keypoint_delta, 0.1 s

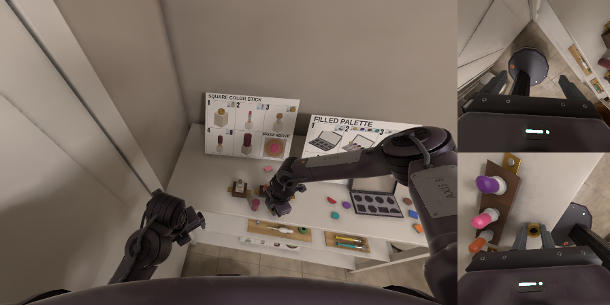R 184 785 300, 0 100 0, 37 0 -93, 27. L -134 619 154, 0 100 0, 84 0 54, 110. Base. Camera 1634, 0 80 61, 100 0 0

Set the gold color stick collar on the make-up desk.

R500504500496499512505499488 L500500500500500500500500500 B500500500
